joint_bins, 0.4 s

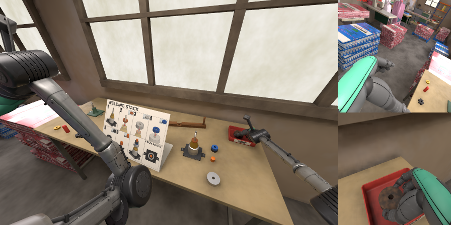R joints 57 29 -51 40 22 -32 97, 743 -361 34, 53 34 -78, 54 -84 0, 34, tips 17 12 125, 16 77 125, 6 45 63, -10 43 56, -22 42 51. L joints 50 -17 20 136 97 93 -116, 345 475 425, 60 52 -60, 65 -76 0, 96, tips 15 12 123, 21 -106 124, 4 -106 125, -13 -107 122, -28 -104 102. Torso joints 292. Base. Camera 125 13 567, 83 14 -54, 15 -99 -1

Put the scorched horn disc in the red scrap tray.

128 125 128 121 126 133 129 50 128 128 128 128 128 128 128 128 128 128 128 128 128 128 128 128 128 128 128 128 128 128 255 128 128 128 128 128 128 128 128 128 128 128 128 128 128 128 128 128 128 128
